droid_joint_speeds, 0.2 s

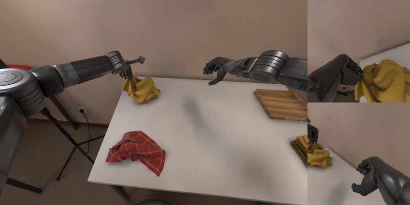R joints 117 61 -117 105 63 -30 57, 590 -242 1012, 30 26 -92, 93 15 34, 43, tips 15 18 124, 21 75 126, 4 75 126, -13 76 122, -27 78 109. L joints 96 22 -103 64 54 -48 73, 727 132 920, 22 -10 -97, -96 -17 -20, 0, tips 16 -39 125, 22 -52 126, 4 -47 125, -12 -47 121, -28 -49 110. Torso joints 258. Base. Head 0 42. Camera 112 -1 1349, 69 0 -72, 0 -100 0

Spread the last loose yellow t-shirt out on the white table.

[0.00, 0.00, 0.00, 0.00, 0.00, 0.00, 0.00, 0.55, 0.000, 0.000, 0.000, 0.000, 0.000, 0.000, 0.000, 0.000, 0.000, 0.000, 0.000, 0.000, 0.000, 0.000, 0.000, 0.03, 0.03, 0.01, 0.07, -0.08, -0.02, 0.04, 1.00, 0.000, 0.000, 0.000, 0.000, 0.000, 0.000, 0.000, 0.000, 0.000, 0.000, 0.000, 0.000, 0.000, 0.000, 0.000, 0.000, 0.000, 0.000, 0.00, 0.00, 0.00]
